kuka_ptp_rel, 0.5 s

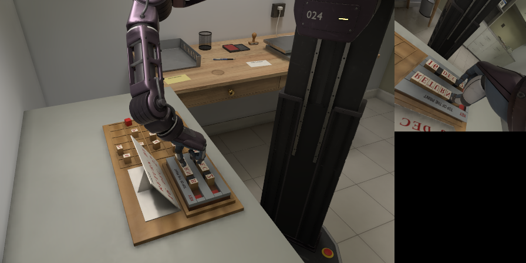R joints 77 43 -125 81 -50 59 55, 383 -199 99, 2 1 -100, -75 66 -1, 16, tips 13 19 104, 13 59 106, 5 36 61, -8 34 53, -18 34 48. Torso joints 820. Base. Camera 874 130 591, -70 -44 -56, -54 84 0

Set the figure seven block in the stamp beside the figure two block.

PTP_REL {A1 -3.19, A2 26.13, A3 2.75, A4 6.93, A5 7.58, A6 -12.03, A7 0.96}
GRIP(16.5)
SET_middle({middle_x 0.3, middle_y 0.0, middle_z 1.1})
SET_ring({ring_x 0.0, ring_y 0.0, ring_z 2.4})
SET_little({little_x 0.0, little_y -0.4, little_z 1.4})
